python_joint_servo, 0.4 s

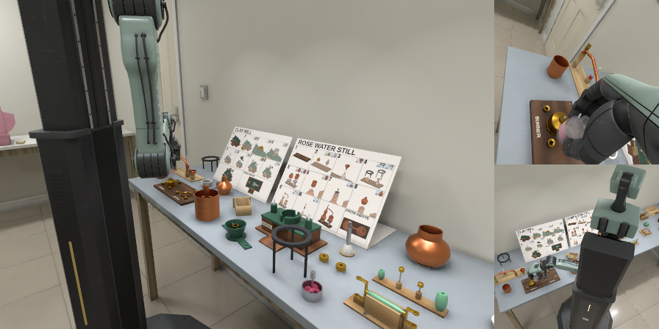R joints -106 -4 113 -6 -71 10, -50 452 115, -1 1 -100, -10 99 1, 32, tips 20 31 148, 31 82 150, 8 82 149, -13 51 67. Torso joints 724. Base. Camera 428 -776 486, -9 96 -27, 100 9 -1
arm.servo_j([-1.853, -0.076, 1.971, -0.105, -1.246, 0.183])
arm.gripper.move(0.032)
arm.move_thumb(0.020, 0.031, 0.148)
arm.move_index(0.031, 0.082, 0.150)
arm.move_middle(0.008, 0.082, 0.149)
arm.move_ring(-0.013, 0.051, 0.067)
torso.move(0.724)
base.move(0.000, 0.000, 0.000)

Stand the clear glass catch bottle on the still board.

arm.servo_j([-1.710, -0.248, 2.052, -0.078, -1.155, 0.143])
arm.gripper.move(0.017)
arm.move_thumb(0.021, 0.046, 0.144)
arm.move_index(0.030, 0.073, 0.148)
arm.move_middle(0.007, 0.074, 0.146)
